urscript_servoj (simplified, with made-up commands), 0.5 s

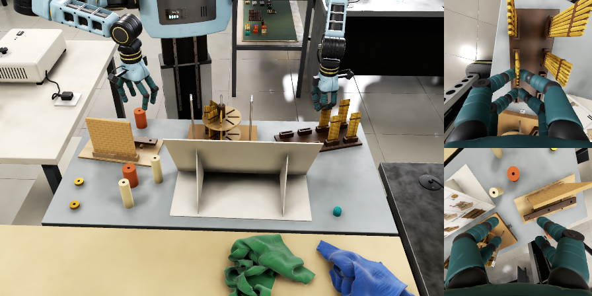R joints 117 56 -116 121 -78 80 15, 403 -197 1062, 0 0 -100, -70 -72 0, 59, tips 19 -38 131, 19 38 131, -19 38 131, -19 -38 131. L joints 101 87 -122 111 -97 70 26, 382 417 926, 0 0 -100, 100 2 0, 0, tips 18 7 130, 19 -9 131, -19 -4 130, -19 5 130. Torso joints 773. Base. Camera 1461 -152 1754, -74 15 -65, 20 98 -1
right: servoj([2.0489, 0.9707, -2.0266, 2.1173, -1.3694, 1.3879, 0.2694])
right: rq_move(119)
right: set_thumb([0.019, -0.038, 0.131])
right: set_index([0.019, 0.038, 0.131])
right: set_middle([-0.019, 0.038, 0.131])
right: set_ring([-0.019, -0.038, 0.131])
left: servoj([1.7660, 1.5231, -2.1319, 1.9320, -1.6984, 1.2245, 0.4524])
left: rq_move(255)
left: set_thumb([0.018, 0.007, 0.130])
left: set_index([0.019, -0.009, 0.131])
left: set_middle([-0.019, -0.004, 0.130])
left: set_ring([-0.019, 0.005, 0.130])
set_torso([0.773])
set_base([0.000, 0.000, 0.0000])

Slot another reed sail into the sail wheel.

right: servoj([2.0485, 0.9709, -2.0269, 2.1164, -1.3694, 1.3879, 0.2684])
right: rq_move(118)
right: set_thumb([0.019, -0.039, 0.131])
left: servoj([1.8521, 1.5526, -1.9936, 2.1176, -1.6408, 1.4474, 0.5747])
left: set_thumb([0.018, -0.014, 0.118])
left: set_index([0.019, 0.024, 0.109])
left: set_middle([-0.019, 0.024, 0.109])
left: set_ring([-0.019, -0.024, 0.109])
set_base([0.000, 0.000, 0.0001])
